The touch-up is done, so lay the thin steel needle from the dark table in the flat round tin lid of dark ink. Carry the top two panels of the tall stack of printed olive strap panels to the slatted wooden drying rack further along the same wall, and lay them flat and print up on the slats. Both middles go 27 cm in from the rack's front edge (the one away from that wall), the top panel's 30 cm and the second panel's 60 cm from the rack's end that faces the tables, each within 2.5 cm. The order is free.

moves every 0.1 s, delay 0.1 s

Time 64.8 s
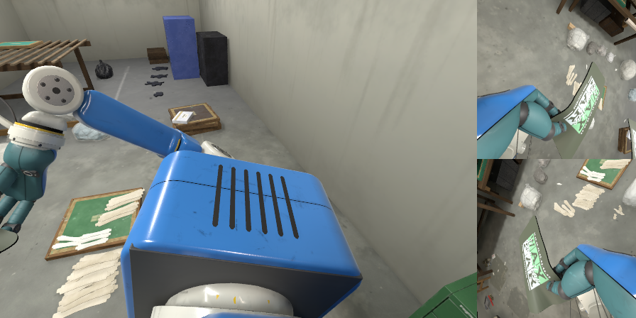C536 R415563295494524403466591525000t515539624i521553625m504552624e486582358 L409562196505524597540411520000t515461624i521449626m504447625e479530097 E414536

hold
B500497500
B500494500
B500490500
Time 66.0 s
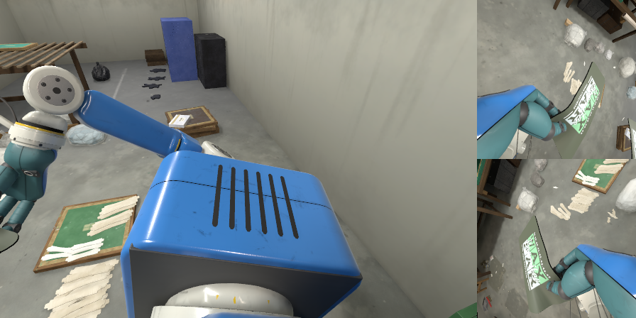C536 R415563295494525403466591525000t515539624i521553625m504552624e486582360 L409563196505524597540411520000t515461624i521449626m504447625e479530098 E414536

B498458499
B498455499
B498452500
B497449500
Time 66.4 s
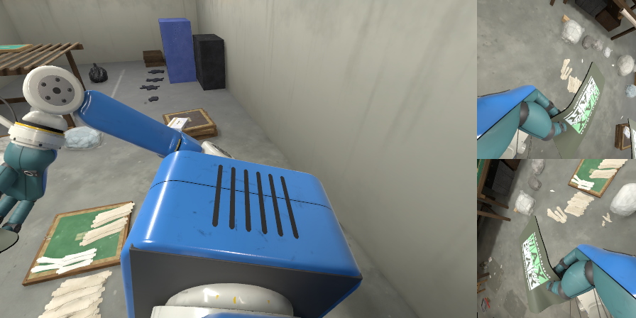C536 R415563295494525403466591525000t515539624i521553625m504552624e486582360 L409563196505524597540411520000t515461624i521449626m504447625e479530098 E414536

B497446500
B497444499
B497441499
B497439500
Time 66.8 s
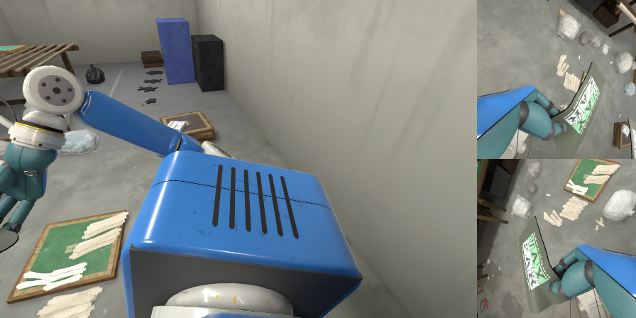C536 R415563295494525403466591525000t515539624i521553625m504552624e486582360 L409562196505524597540411520000t515461624i521449626m504447625e479530098 E414536

B497436500
B497435499
B496433499
Rt499511496 B496431500
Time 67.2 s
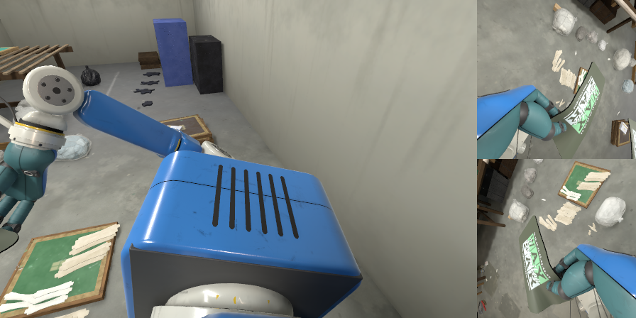C536 R415563295494525403466591525000t515539624i521553625m504552624e486582359 L409562196505524597540411520000t515461624i521449626m504447625e479530098 E414536

B496430500
B497428499
B496426499
B496425500
